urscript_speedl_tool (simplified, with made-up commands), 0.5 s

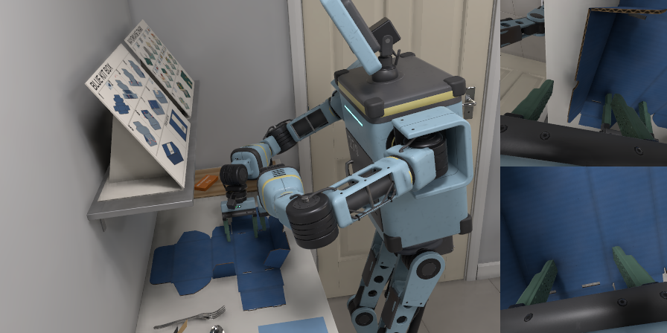R -123 872 1303, 2 96 -27, -100 0 -8, 80. L 2 786 1223, 0 94 35, -100 3 -8, 84. Base. Camera 1759, -5 43 90, 99 11 0

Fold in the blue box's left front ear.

right: speedl(in_tool([0.000, 0.000, 0.000, 0.00, 0.00, 0.00]), a=5)
right: rq_move(70)
left: speedl(in_tool([0.024, 0.038, 0.079, 0.00, 0.00, -0.02]), a=5)
left: rq_move(61)
set_base([0.000, 0.000, 0.000])
